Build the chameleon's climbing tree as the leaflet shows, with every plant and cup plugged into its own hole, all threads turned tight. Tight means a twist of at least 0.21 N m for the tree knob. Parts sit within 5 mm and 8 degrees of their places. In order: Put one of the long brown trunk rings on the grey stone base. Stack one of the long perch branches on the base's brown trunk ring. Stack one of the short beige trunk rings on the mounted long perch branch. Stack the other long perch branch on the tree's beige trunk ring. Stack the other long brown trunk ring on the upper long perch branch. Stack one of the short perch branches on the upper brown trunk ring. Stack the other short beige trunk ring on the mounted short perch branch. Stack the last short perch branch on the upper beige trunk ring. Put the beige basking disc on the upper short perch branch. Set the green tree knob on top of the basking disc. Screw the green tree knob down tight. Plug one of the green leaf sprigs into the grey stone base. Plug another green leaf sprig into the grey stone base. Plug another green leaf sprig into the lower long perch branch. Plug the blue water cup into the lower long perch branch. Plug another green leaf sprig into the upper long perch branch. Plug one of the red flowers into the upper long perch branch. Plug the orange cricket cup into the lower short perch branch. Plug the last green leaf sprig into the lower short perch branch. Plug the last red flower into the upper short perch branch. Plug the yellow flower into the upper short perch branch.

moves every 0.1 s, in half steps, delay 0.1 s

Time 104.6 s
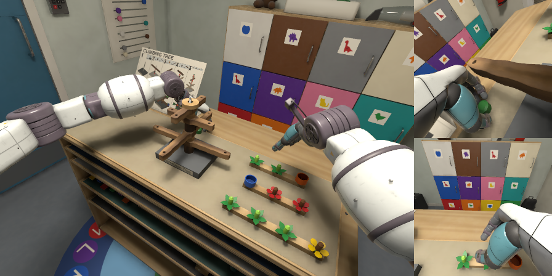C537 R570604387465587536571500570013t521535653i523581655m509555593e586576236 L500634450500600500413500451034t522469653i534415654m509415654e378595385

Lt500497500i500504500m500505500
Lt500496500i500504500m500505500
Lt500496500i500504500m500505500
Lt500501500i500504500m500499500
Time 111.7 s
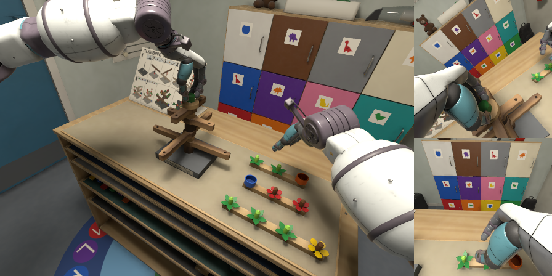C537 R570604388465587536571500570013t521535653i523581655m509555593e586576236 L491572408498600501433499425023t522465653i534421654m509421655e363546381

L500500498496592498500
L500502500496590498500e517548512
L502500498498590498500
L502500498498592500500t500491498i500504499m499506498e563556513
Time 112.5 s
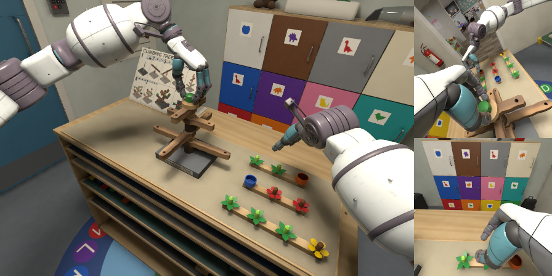C537 R570604388465587535571500570013t521535653i523581655m509555593e586576236 L491573408501600500410501543025t522466653i534420654m509421655e375564385

L500506498500468502500i500498500m500498500
L500504498500432502500t500501500i500496500m500496500e434482497
L498500500500412502500t500501500
L498496498502406500500t500502500e429456490
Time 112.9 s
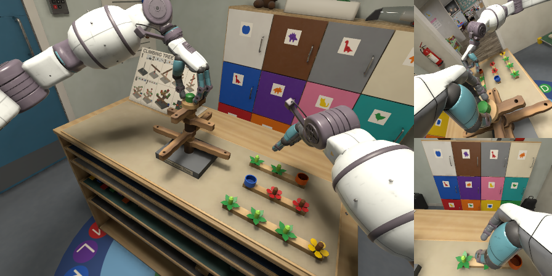C537 R570604388465587535571500570013t521535653i523581655m509555593e586576236 L492574408500600500404500529030t522469653i534418654m509419655e372564385

L500500498502406498500t500501500i500499500m500497500
L500500498502408498500i500499500
L502498500502410498500e485450488
L500498500502406500500e511462493
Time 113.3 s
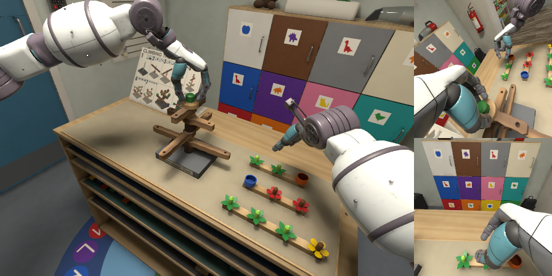C537 R570604387465587536571500570013t521535653i523581655m509555593e586577236 L492574407499600499406499465034t522470653i534416654m509415655e361555383

L500498500502404500500i500499500e532474497
L500504502502398500500
L502498502502394500500
L502498500504388502500t500497500i500502500m500504499e590450488
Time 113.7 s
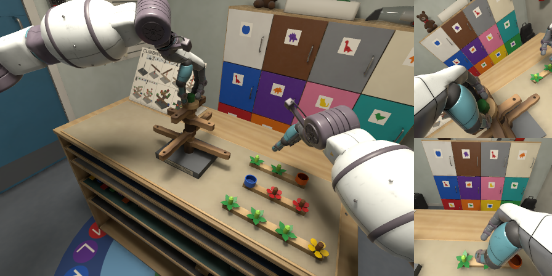C537 R570604387465587536571500570013t521535653i523581655m509555593e586576236 L492574407500600498450499414035t522470653i534415654m509414655e366549382

L502498498504384502500t500496500i500504500m500506499e603432477
L502496500504388504500t500496500m500505500e602416465
L500496500504398504500t500496500i500504500m500499500e594402452
L498496500504422502500i500499500m500499500e577424458
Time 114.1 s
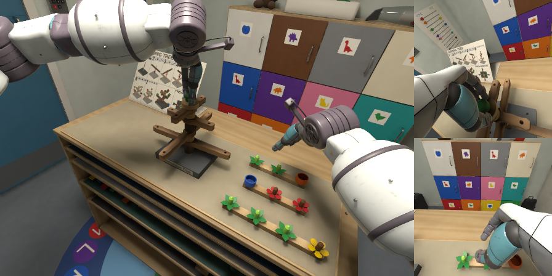C537 R570604387465587536571500570013t521535653i523581655m509555593e586576236 L492574407501600498526498404029t522467653i534417654m509417655e385537378

L498494500504458502500t499497500
L498496502502502502500t499497500
L498498504500546500500t500497500
L498498502500580500500t500500501
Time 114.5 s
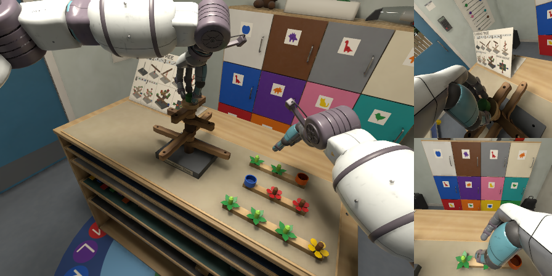C537 R570604387465587536571500570013t521535653i523581655m509555593e586576236 L492574407500600500555500417027t521463653i534416654m509416655e394528373

L496500502500602500500t500497499i500502500m500503499
L496500500500612498500t500491497i499504499m500505498
L498500502500614496500t501487496i499506499m500507498e391550520
L500498502500610496500
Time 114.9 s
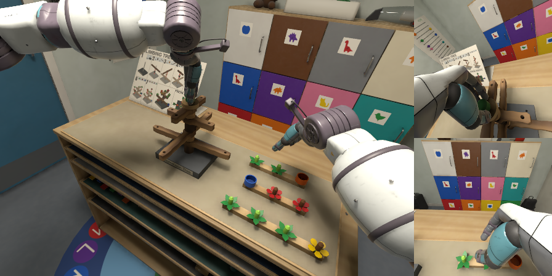C537 R570604387465587536571500570013t521535653i523581655m509555593e586576236 L492574407499600500492499400024t522462653i534418654m509417654e376533377

L500498502498604498500e424552512
L502498502498598498500t500488497
L502498500498594496500
L502498500498590496500
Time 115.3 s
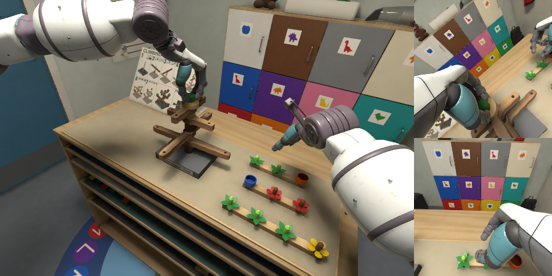C537 R570604387465587536571500570013t521535653i523581655m509555593e586576236 L491574407498600501426499433023t522462653i533420654m509418654e361543380

L504498500496590498500e513546513
L504498500498590500500
L506496499498590498500e558568518
L506498499498590498500e582584519
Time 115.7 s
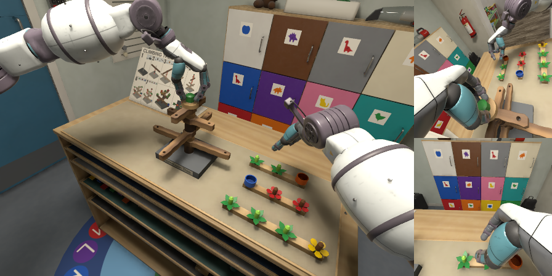C537 R570604388465587536571500570013t521535653i523581655m509555593e586576236 L491574408499600501400499491023t522462653i533420654m509418654e361554383

L506498499498588500500
L506498497498566502500
L507498495498534502500
hold
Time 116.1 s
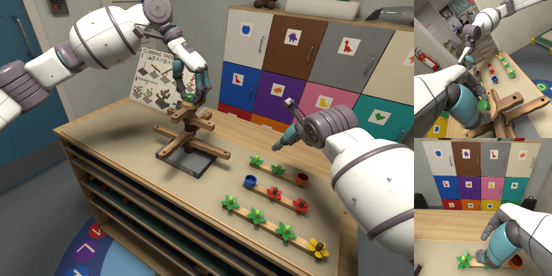C537 R570604388465587535571500570013t521535653i523581655m509555593e586576236 L491574408501600500412500547023t523463653i533421654m509419654e376566385

Lt499487496
Lt499486496
L505498494500502500500
L504496496500506500500t499487497i500501500
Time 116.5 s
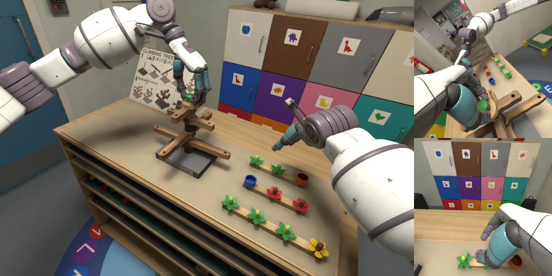C537 R570604388465587535571500570013t521535653i523581655m509555593e586576236 L491574408500600500414500550023t522463653i533421654m509420654e378566385

L504496496500506500500t500494499m500502500
Lt501500500i500500499m500501500
L504498496500482502500t500501500i500499500m500499500
L502498498500452502500
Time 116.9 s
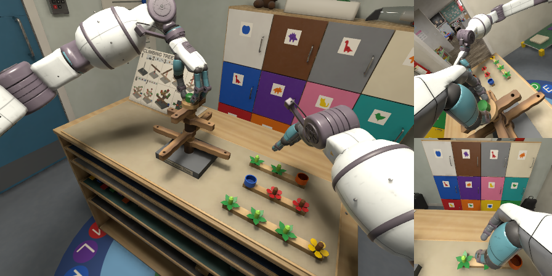C537 R570604388465587536571500570013t521535653i523581655m509555593e586576236 L491574408500600500415500553024t522465653i533421654m509419654e379566385

L500498498502426500500t500499500i500498501m500498500
L498498498502410500500t501499499i500498500m500498500e426480496
L500498498500404498500t501502499i500497500m500497500e432468493
L502500498500404498500i500498500
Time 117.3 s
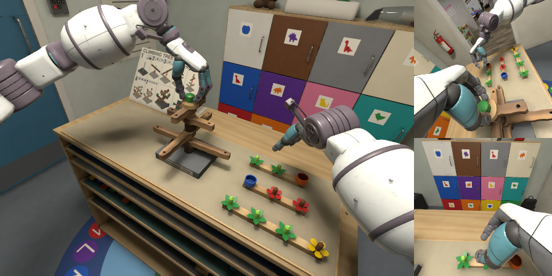C537 R570604388465587536571500570013t521535653i523581655m509555593e586576236 L491574408499600500400499509028t521467654i533419654m509418654e368564385

L502498498502406498500
L500498498502408498500t500502500i500499500m500499500e487448489
L500500498502406498500i500498500m500499500
L500500500502402500500
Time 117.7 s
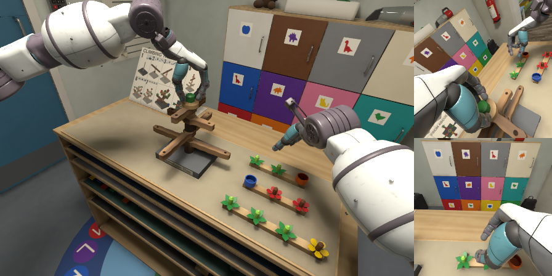C537 R570604387465587536571500570013t521535653i523581655m509555593e586577236 L492574408499600499416499445032t522469653i533417654m509415654e362555383

L502500500502398500500e557450492
L502500500502396502500
L502498500502398502500t499499500m500502500e588450487
L502502500502398502500t499496500i500503500m500505500e592448482
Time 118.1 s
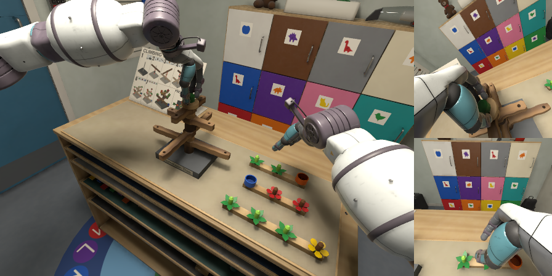C537 R570604388465587536571500570013t521535653i523581655m509555593e586576236 L491573408501600499473499404034t522470653i533415654m509415654e371546381

L502498500502398502500e592434472
L500498500502406504500m500505500e590442470
L500496500504424504500t500497501i500503501m500499500e576450470
L500498500504456502500i500500501m500499500
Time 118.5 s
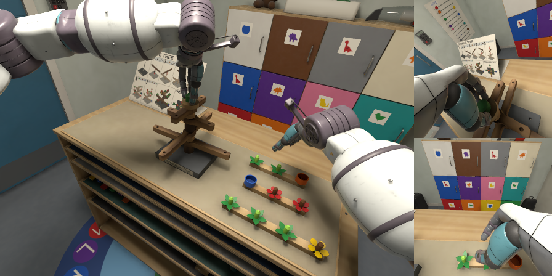C537 R570604387465587535571500570013t521535653i523581655m509555593e586576236 L492574408501600499541498409027t521466653i533418654m509419654e389535377

L498498500502490502500t500497500i500498500
L498500500500534502500t501498499i500502499m500503499
L498500502500572500500t501493498i500505499m500505499e430502511
L498500502500598500500t501488497i499508499m499507498
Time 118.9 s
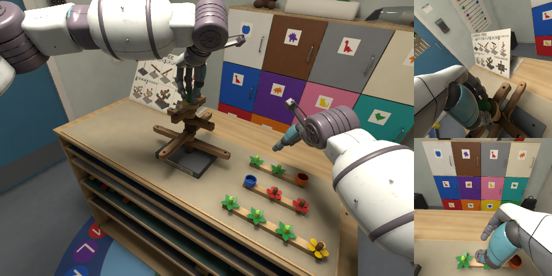C537 R570604387465587536571500570013t521535653i523581655m509555593e586576236 L492574407500600500550500413026t521464653i533417655m509418654e392532375

L498498500500610498500t501487496i499507498e389530518
L498500500498614498500t500486496i499507498m500506498e390540516
L498498500498612498500
L500498500498606498500
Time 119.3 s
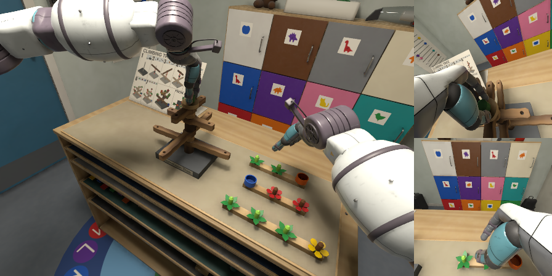C537 R570604387465587536571500570013t521535653i523581655m509555593e586576236 L492574407499600500478500402022t522463653i533420654m508421654e372536378

L500498500498598496500e440554512
L500498500498594496500
L502498500498592496500
L502498500496590498500e505548513
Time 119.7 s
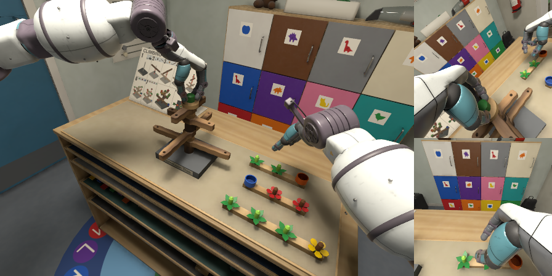C537 R570604388465587536571500570013t521535653i523581655m509555593e586576236 L491574408499600501419499441022t522463653i534420654m509420654e360547381

L502496500498590500500
L504496498498590500500e554572518
L502496498498588500500t500492498i500503499m500503499e578586519
L502498500498588500500t500498500i500501500m500501500
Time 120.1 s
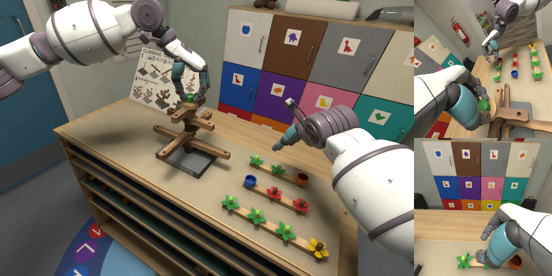C537 R570604387465587536571500570013t521535653i523581655m509555593e586576236 L491574408499600501400499502022t522463653i534421654m509421654e364559384

L504498498498576500500t499500500i500499500m500499500
L504496496498544502500t499500500
L502498496500502502500t499500500i500499500m500498500
L500500498500456502500t500499499i500498500m500498500
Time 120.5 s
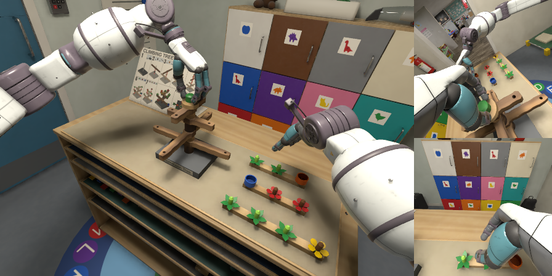C537 R570604387465587535571500570013t521535653i523581655m509555593e586575236 L492574408501600500413501550026t522467654i534420654m509420654e378567385

L498500500500424502500t499501499i500495500m500496500e432474499
L498498500500410502500t500501499i500496500e420458491
L500498498500406500500m500497500
L502494496500406498500t501501500m500498500e449452488
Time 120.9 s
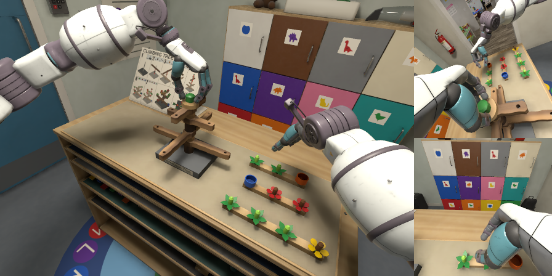C537 R570605387465587535571501570013t521535653i523581655m509555593e586576236 L491574408499600500400499508031t521468653i534416654m509417654e367563385

L498506498500406500500
L500500500502406498500
L502500500502408498500t500501500i500499500e507438487
L500500500502410500500
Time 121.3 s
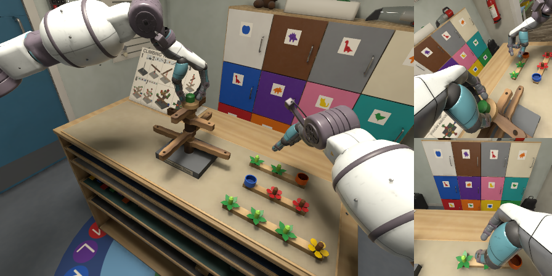C537 R570604387465587536571500570013t521535653i523581655m509555593e586575235 L491574408499600499417499444033t522469653i534415654m509415654e361554383

L500498500502404502500e550440487
L502498500502394502500
L502498500502388502500t500497500i500503500m500503500e594444484
L502500500502384502500t500496500i500504500m500505500
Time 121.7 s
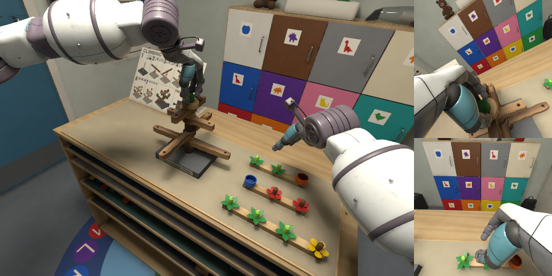C537 R570604387465587536571500570013t521535653i523581655m509555593e586576236 L491574408501600498471499404034t522469653i534414654m509415654e370542380

L502498500504390504500i500504500e608442471
L500500500504400504500t500497500i500504500m500505500
L500494500504430504500t500497500i500504500m500499500e571470478
L498500500502466502500t500502500i500504500m500499500
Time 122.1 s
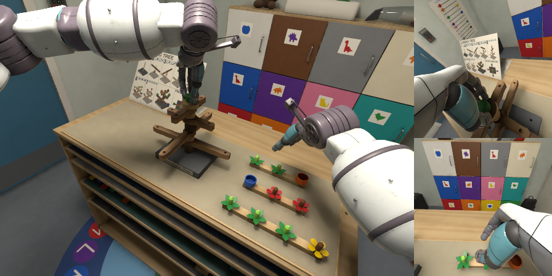C537 R570604387465587536571500570013t521535653i523581655m509555593e586576236 L492574408501600499546499411027t522466653i534419654m509419655e390533376

L498498500502512502500t500499500i499501500m500503499
L498498500500554502500t501494499i499502499m500506499e449498507
L498498500500586500500t501490498i499504498m500506498
L498500500500604498500t500490497i499505498m500506498e394520517
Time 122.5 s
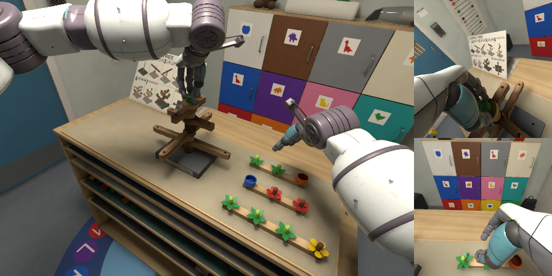C537 R570604388465587536571500570013t521535653i523581655m509555593e586576236 L492574408500600500543500410025t522465653i533420655m509420654e390532375

L498500500500612498500t500489497i499506498
L500498500500614498500e396544515
L500498500498608498500m499506498
L500498500498602498500
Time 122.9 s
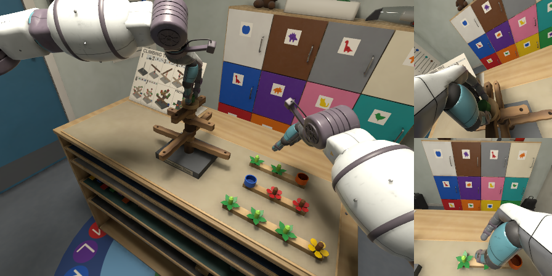C537 R570604387465587536571500570013t521535653i523581655m509555593e586576236 L492574408499600500468500405023t522464652i533420654m509421654e369538379

L500498500498596496500e449552511
L500498500498592496500
L500498500498590498500
L502498500496590498500
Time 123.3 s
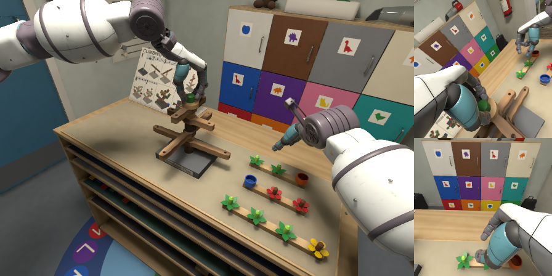C537 R570604388465587536571500570013t521535653i523581655m509555593e586576236 L491574408499600501414499448023t522464653i533420654m508421654e359548381

L502496498498590498500e538560516
L502496498498588500500t500490498i500505499m500504498e570580520
L502498498498588500500t500496499i500502500m500502499
L502498498498586500500t500499500i500499500m500499500
